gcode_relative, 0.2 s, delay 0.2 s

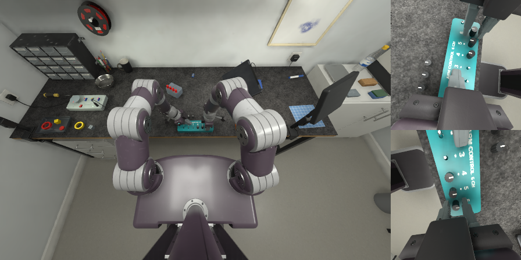R 416 -84 51, 1 0 -100, 100 1 1, 30. L 444 42 49, 1 -59 -81, -100 -1 -1, 0. Base. Head 0 64. Camera 1 -1 852, 44 0 -90, 0 -100 0

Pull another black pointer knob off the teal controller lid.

T1 G91 G1 X0.0 Y0.0 Z0.0 A0.0 B0.0 C-0.5 S0.0
